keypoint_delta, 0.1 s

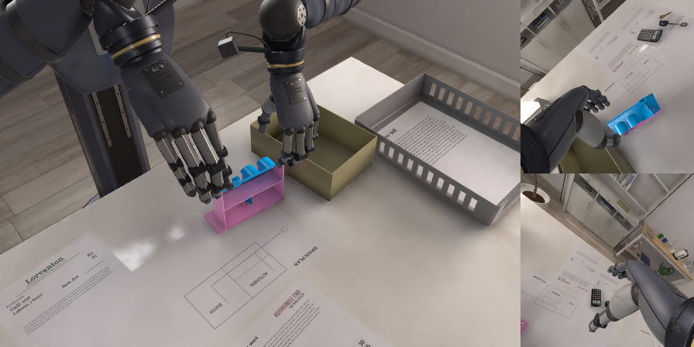R -92 434 456, 0 100 0, 66 0 -75, 96, tips 15 -12 123, 21 106 124, 4 106 125, -13 107 122, -28 104 102. L 10 603 669, -27 95 17, -47 -28 84, 60, tips 15 -10 125, 21 -84 126, 4 -85 125, -12 -85 122, -28 -87 109. Camera 764, -2 71 70, 100 2 0

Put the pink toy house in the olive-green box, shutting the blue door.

R500500500 L482522487495496504491500503t500501500i500501500m500501500r500500500l500500500
